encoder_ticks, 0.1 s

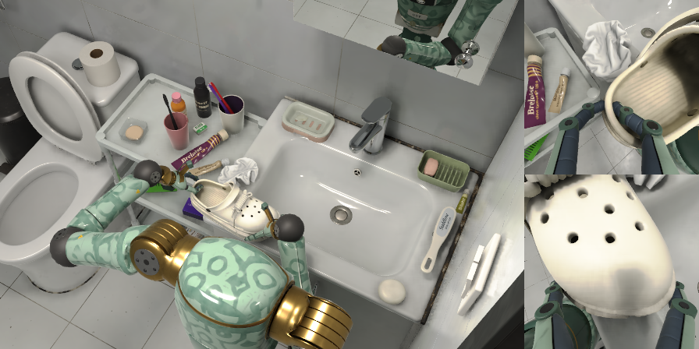R joints 11 -4 -37 115 15 -90 67, 316 95 843, 25 51 -82, 90 -43 0, 83, tips 0 -54 95, 0 54 94. L joints -24 58 17 115 -99 51 -125, 340 300 862, 54 -43 -73, -62 -78 -1, 4, tips 0 5 96, 0 -10 97. Torso joints 374. Camera -306 -256 2164, 48 27 -83, 47 -88 -2
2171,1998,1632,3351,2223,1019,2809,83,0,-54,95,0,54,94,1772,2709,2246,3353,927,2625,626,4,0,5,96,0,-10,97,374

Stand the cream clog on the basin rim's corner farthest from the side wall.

2169,1995,1634,3354,2218,1018,2816,83,0,-57,92,0,57,91,1769,2708,2247,3355,929,2627,625,10,0,9,96,0,-14,97,374
